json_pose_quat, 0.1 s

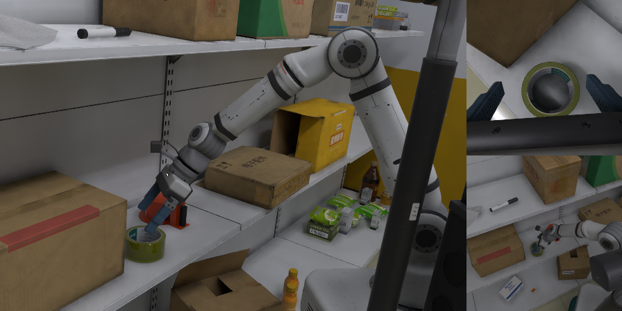R 276 567 100, -5 56 -82, 100 8 -1, 110. Camera -786 656 610, 92 -24 -31, -22 -97 11
{"arm": {"position": [0.276, 0.567, 0.100], "rotation": [0.220, -0.649, -0.700, -0.199], "gripper": 0.110}}

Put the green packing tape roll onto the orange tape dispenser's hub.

{"arm": {"position": [0.283, 0.570, 0.095], "rotation": [0.209, -0.657, -0.697, -0.199]}}
